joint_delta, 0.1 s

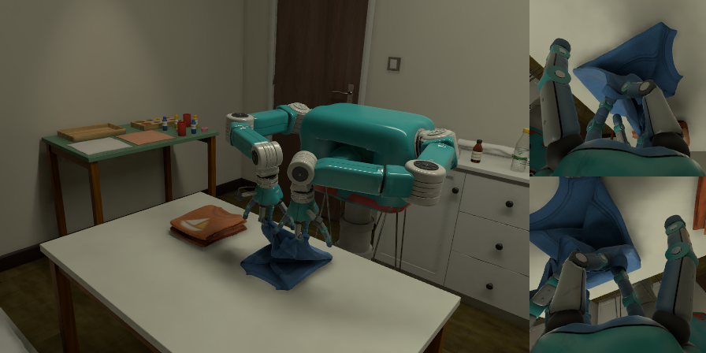R joints 93 22 -75 71 98 -94 -132, 478 -28 120, -14 -5 -99, -94 -31 15, 0, tips 0 -18 122, 75 0 122, 0 -7 121, -76 0 122. L joints 84 36 -67 82 -84 95 81, 484 104 119, -16 -5 -99, 94 31 -16, 1, tips 0 8 121, 76 0 122, 0 -7 121, -81 0 120. Torso joints 377. Base. Camera 1328 719 655, -70 -63 -33, -68 73 3

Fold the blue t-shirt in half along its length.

R493482493459491502474500t500514492i500500499m500480484r500500500 L494485494462495495473499t500496498i500500500m500508496r497500498 B500500500
